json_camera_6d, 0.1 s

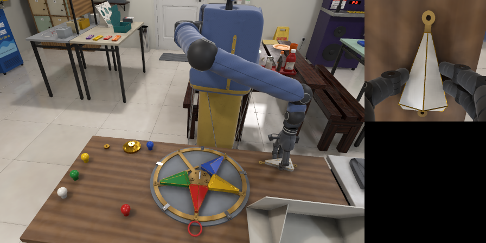R 472 192 1146, -1 82 57, 12 -57 81, 47, tips 0 -36 177, 15 29 179, -15 39 179. Base. Camera 830, 1 -82 -57
{"arm": {"position": [0.472, 0.192, 1.146], "rotation": [-0.992, -0.078, 0.095, 0.122, -0.567, 0.815], "gripper": 0.047, "thumb": [0.000, -0.036, 0.177], "index": [0.015, 0.029, 0.179], "middle": [-0.015, 0.039, 0.179]}, "base": [0.000, 0.000, 0.000]}

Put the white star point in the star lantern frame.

{"arm": {"position": [0.472, 0.192, 1.146], "rotation": [-0.992, -0.077, 0.096, 0.122, -0.566, 0.815], "gripper": 0.032, "thumb": [0.000, -0.019, 0.173], "index": [0.015, 0.018, 0.176], "middle": [-0.015, 0.027, 0.177]}, "base": [0.000, 0.000, 0.000]}
